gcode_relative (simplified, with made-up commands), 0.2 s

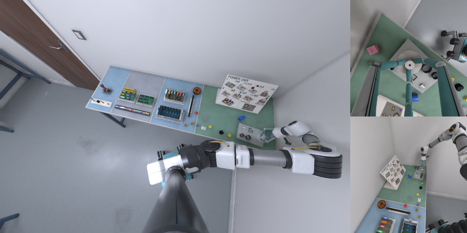R 12 -787 942, -1 3 -100, 43 90 2, 22, tips 0 -15 199, 17 10 199, -15 9 199. Base. Camera 31 -30 1926, 35 -9 -93, -27 -96 -1

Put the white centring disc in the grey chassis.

G91 G1 X0.9 Y0.0 Z-13.3 A0.0 B0.0 C0.0 S7.4
M100 (thumb) 1.0 -1.0 1.0
M100 (index) -1.2 -0.5 -1.0
